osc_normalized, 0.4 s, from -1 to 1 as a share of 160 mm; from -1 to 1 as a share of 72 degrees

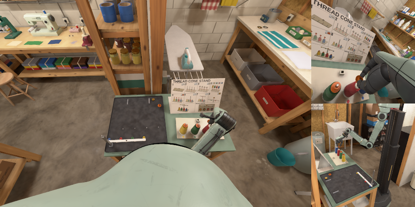R 551 -273 1016, 3 0 -100, 93 -36 3, 4, tips 21 39 148, 21 69 150, 8 54 76, -14 52 67. Base. Head 12 54. Camera 101 14 1747, 57 12 -81, 20 -98 0

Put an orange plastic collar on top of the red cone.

[-0.013, -0.103, -0.105, 0.000, 0.000, 0.000, 1.00, -0.010, -0.004, 0.000, 0.000, 0.000, 0.000, 0.000, 0.000, 0.000, 0.000, 0.000, 0.000, 0.000, 0.000, 0.000, 0.000, 0.000]
